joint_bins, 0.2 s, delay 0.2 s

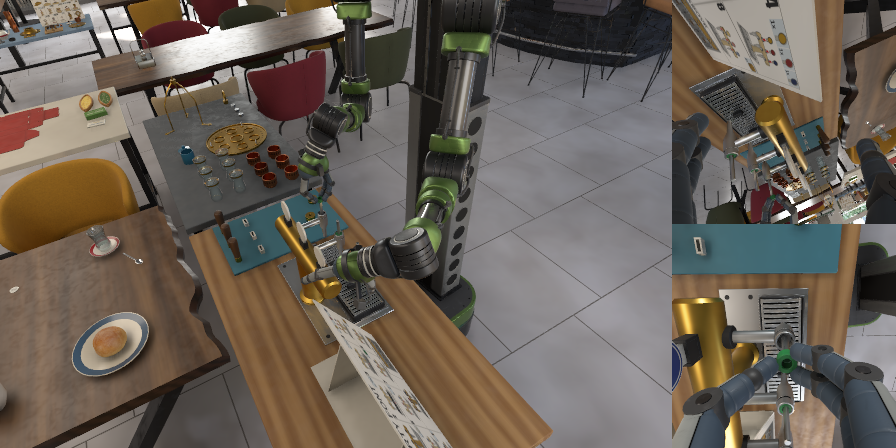R joints -42 1 115 -26 -88 -142, 422 21 256, -3 -1 -100, -100 4 3, 10, tips 0 -14 146, 12 14 147, -12 13 147. L joints 34 22 83 65 -91 133, 583 360 293, 7 -54 -84, 83 -44 35, 126, tips 0 75 146, 12 -74 147, -12 -74 147. Torso joints 755. Base. Camera 893 893 1003, -39 -65 -66, -82 57 -8

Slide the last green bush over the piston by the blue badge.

128 125 120 128 137 132 0 128 128 128 128 128 128 128 128 128 128 128 128 128 128 128 255 128 128 128 128 128 128 128 128 128 128 128 128 128
